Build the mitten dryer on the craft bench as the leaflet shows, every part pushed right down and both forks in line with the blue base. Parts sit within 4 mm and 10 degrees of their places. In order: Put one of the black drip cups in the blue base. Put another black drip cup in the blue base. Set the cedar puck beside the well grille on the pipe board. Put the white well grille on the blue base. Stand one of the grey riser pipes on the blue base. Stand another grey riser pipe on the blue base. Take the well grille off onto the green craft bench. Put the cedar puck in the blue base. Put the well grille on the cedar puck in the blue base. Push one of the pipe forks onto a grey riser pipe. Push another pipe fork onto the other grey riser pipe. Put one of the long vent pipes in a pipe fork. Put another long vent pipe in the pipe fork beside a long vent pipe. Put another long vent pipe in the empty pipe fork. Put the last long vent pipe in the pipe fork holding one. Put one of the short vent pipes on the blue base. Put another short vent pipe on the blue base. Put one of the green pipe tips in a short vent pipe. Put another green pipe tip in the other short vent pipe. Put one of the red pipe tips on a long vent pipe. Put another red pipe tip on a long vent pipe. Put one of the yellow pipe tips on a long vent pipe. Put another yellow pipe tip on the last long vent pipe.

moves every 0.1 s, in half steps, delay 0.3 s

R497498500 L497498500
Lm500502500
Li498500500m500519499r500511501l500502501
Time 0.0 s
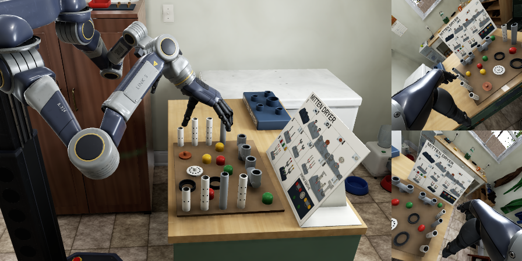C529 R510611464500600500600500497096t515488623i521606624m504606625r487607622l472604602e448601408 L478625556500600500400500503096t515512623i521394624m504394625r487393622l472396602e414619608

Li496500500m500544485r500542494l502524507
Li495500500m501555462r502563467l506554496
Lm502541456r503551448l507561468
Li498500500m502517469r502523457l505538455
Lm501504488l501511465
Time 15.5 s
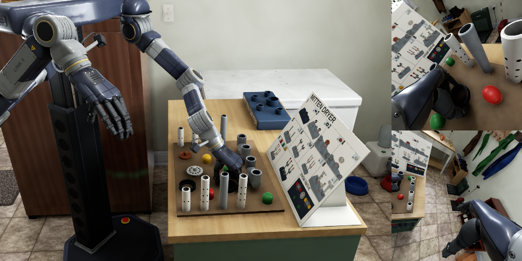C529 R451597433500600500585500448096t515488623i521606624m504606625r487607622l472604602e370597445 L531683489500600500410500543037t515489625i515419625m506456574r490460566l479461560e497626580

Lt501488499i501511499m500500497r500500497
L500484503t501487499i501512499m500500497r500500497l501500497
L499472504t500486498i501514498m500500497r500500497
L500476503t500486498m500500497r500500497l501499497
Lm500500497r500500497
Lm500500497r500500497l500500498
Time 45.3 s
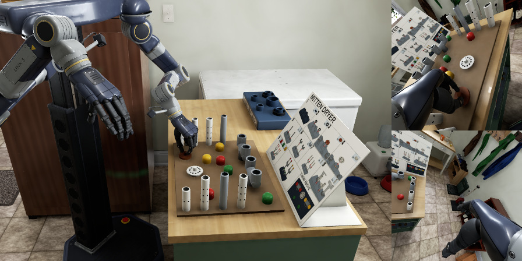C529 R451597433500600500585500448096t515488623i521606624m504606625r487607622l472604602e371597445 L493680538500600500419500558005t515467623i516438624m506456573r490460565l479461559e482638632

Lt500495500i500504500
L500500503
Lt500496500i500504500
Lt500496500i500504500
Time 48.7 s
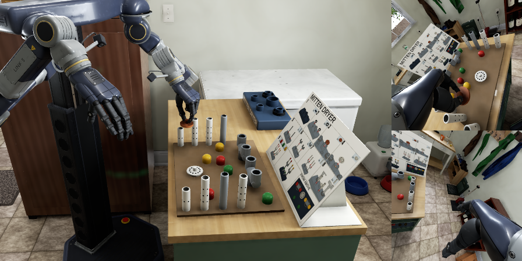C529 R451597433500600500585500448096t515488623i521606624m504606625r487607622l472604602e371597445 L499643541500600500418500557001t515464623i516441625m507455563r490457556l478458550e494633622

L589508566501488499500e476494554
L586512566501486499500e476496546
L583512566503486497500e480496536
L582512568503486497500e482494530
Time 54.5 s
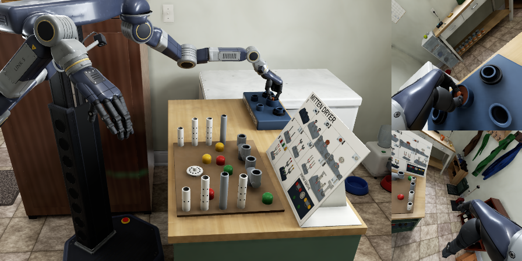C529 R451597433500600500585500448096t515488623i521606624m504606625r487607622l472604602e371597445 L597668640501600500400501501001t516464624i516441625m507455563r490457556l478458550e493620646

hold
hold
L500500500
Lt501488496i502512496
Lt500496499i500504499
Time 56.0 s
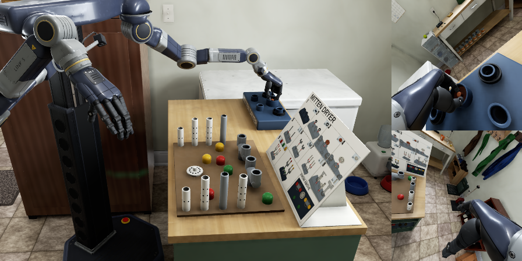C529 R451597433500600500585500448096t515488623i521606624m504606625r487607622l472604602e371597445 L597666640501600500400501501005t516467624i516439625m507455563r490457556l478458550e493618647

L452438437499504501500i500501500e486504512
L442464422499508501500t500499500e482516505
L437482415500508500500e480524500
L436494414499508501500
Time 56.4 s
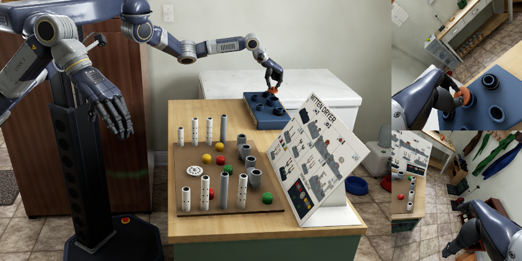C529 R451597433500600500585500448096t515488623i521606624m504606625r487607622l472604602e371597445 L594650636501600500400501502005t516466624i516439625m507455563r490457556l478458550e492616650

L436500414500510503500
L434502412500512503500t499499499i500501499
L434502412499512501500e491520486
L436500414499512501500e495516487
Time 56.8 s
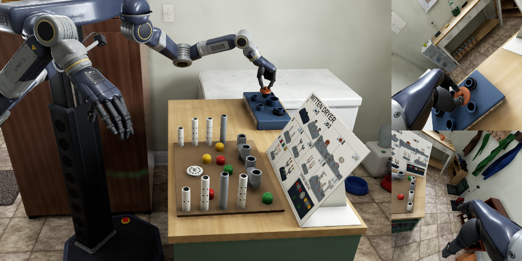C529 R451597433500600500585500448096t515488623i521606624m504606625r487607622l472604602e371597445 L579645615501600500400501508004t516466624i516439625m507455563r490457556l478458550e486622650

L436500414500512500500i500501500e500516483
L436502414500512500500t499500500i499498501m500502512r500503510l501503508e504516479
L436500414499512501500t500495499i500503499m500502510r500503509e508514477
L436500414499512501500t501490497i502510497m500500505r500501504l501501504e512510473
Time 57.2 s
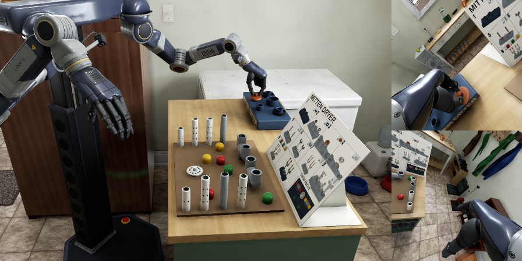C529 R451597433500600500585500448096t515488623i521606624m504606625r487607622l472604602e371597445 L565645596501600500401501517004t515466624i516439624m507455563r490457556l478458550e484627647

L436500414499514501500t501490497m500500497r500500497l500499498e515508470
L437500415500514500500t501492498i501507498r500500497l501500497e521506467
L436500417500512500500t500494498i500505498m500500497r500500497l500499498e523506464
L436500417500512500500t500495499i500504499m500500497r500499497l500499498e526504458
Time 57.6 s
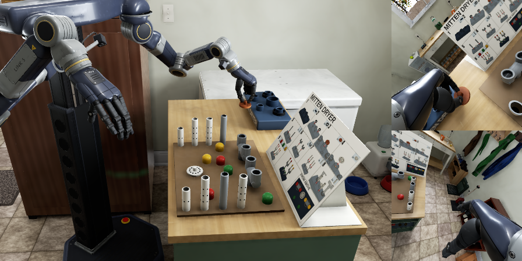C529 R451597433500600500585500448096t515488623i521606624m504606625r487607622l472604602e371597445 L553646579501600500403501524001t515464623i516439624m507457572r490460564l479461557e485629643

L437500415499512501500t500497499i500502499m500500497e529500453
L437502415500512503500t500499500i500502500m500499498e531498447
L437500415500512500500t501500500i500501500m499499500r500499500e531496441
L436500417500512500500i500501500m499500502r500500502l500500501e530496437
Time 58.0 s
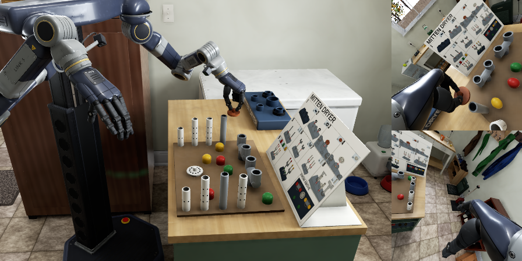C529 R451597433500600500585500448096t515488623i521606624m504606625r487607622l472604602e371597445 L537646558501600500406501535001t515464623i516439624m507457567r490459559l479459553e491631633

L436500417500510500500m500500503l500501502e530494431
L437502415500510500500i500501500m500500503r500501503l500501503e525494427
L437508415500510500500t499500500i500501500m500500503e518494423
L439520419499508501500i500500501m500500503r500500503l501500502e508498428
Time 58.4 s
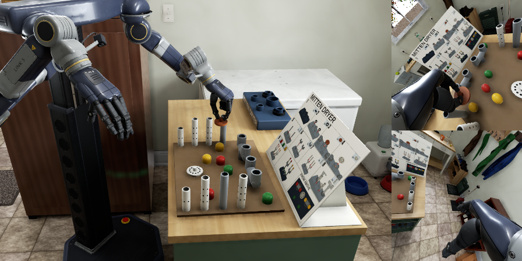C529 R451597433500600500585500448096t515488623i521606624m504606625r487607622l472604602e371597445 L523646539500600500410500543003t516465624i515438625m506456567r490459559l478459553e498630619

L442532425499506501500t499501500i500501500e500502434
L451552439m500500502l501500501e488512452
L464568454499504499500t500502500l500500501e480520472
L480568475r500501501e479522493
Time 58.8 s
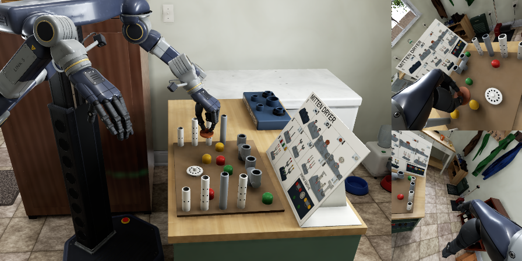C529 R451597433500600500585500448096t515488623i521606624m504606625r487607622l472604602e371597445 L510649520500600500413500549003t515465624i515438626m506457570r490459563l479460556e500629603

L493556493e483518506
L499538501t500502500i500499500m500500502r500500502l500500502
L499524504
L500514503m500500502
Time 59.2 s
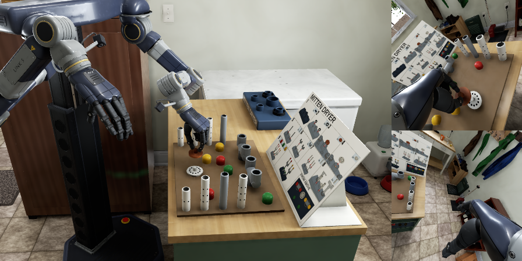C529 R451597433500600500585500448096t515488623i521606624m504606625r487607622l472604602e371597445 L503663511500600501414500551004t515467624i515439625m507457572r490460564l479460558e496633600

L500510503l500501501
hold
hold
hold
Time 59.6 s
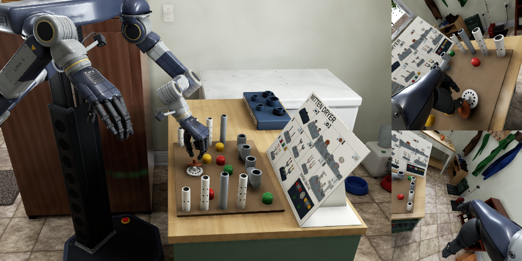C529 R451597433500600500585500448096t515488623i521606624m504606625r487607622l472604602e371597445 L503668511500600500414500551007t515469624i516438625m507457574r490459565l479460559e495635601

hold
hold
L500500506
hold
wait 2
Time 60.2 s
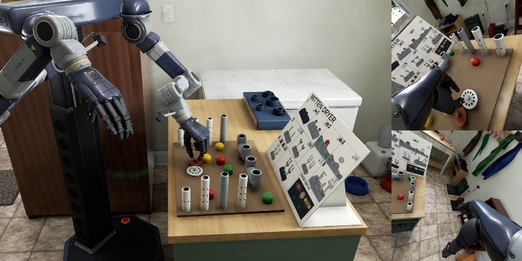C529 R451597433500600500585500448096t515488623i521606624m504606625r487607622l472604602e371597445 L503669511500600500414500551006t515469624i516438625m507457574r490459566l478461560e494635601

L499516501t500505501i499495500
L499532501
L497538503
L497538503
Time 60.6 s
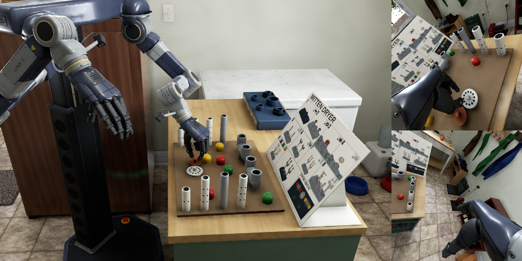C529 R451597433500600500585500448096t515488623i521606624m504606625r487607622l472604602e371597445 L503669511500600500414500551007t515469624i516438625m507457574r490459566l478461560e494635602

L499530501
L499520501e499500501
L500510503
hold
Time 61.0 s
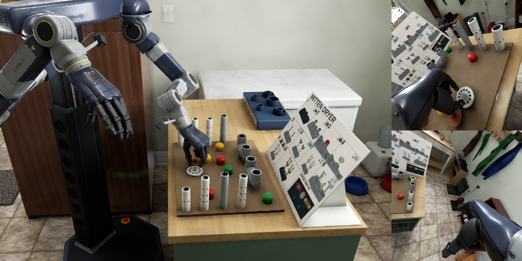C529 R451597433500600500585500448096t515488623i521606624m504606625r487607622l472604602e371597445 L503678511500600500414500551014t515473625i515433625m507457574r490459566l478461560e491638603

hold
hold
L499500501t500493500i500505500
hold
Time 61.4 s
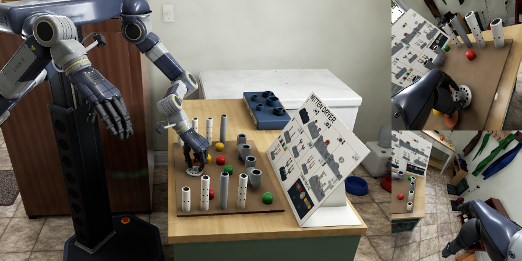C529 R451597433500600500585500448096t515488623i521606624m504606625r487607622l472604602e371597445 L503680511500600500414500551014t514473625i515433625m507457574r490459566l478461560e491638603

L500500503t501493500i501505500
Lt501494500i501505500
L499500504t500494500i500505500
Lt500496500i500503500
Lt500494498i501506498m500500499l501500499
